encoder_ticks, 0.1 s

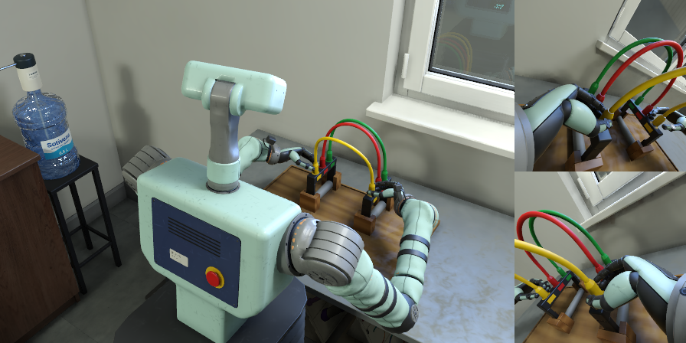R joints 31 23 -7 89 91 -58 50, 583 -103 147, -2 96 -29, 100 -1 -8, 25, tips 13 21 104, 18 58 105, 3 58 105. L joints 32 18 -2 88 88 -66 52, 584 99 151, -3 -95 -31, -100 1 9, 11, tips 13 -28 104, 17 -51 106, 3 -52 105. Torso joints 227. Base. Camera -595 -571 1092, 65 49 -58, 58 -81 -3
2406,2309,1970,3056,3081,1391,2619,25,13,21,104,18,58,105,3,58,105,2417,2254,2029,3054,3051,1299,2639,11,13,-28,104,17,-51,106,3,-52,105,227,0,0,2048

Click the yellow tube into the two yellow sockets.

2408,2315,1970,3063,3081,1388,2631,22,13,23,104,18,55,105,3,56,105,2417,2255,2028,3055,3052,1298,2642,0,19,-57,89,17,-30,96,4,-43,101,227,0,0,2048
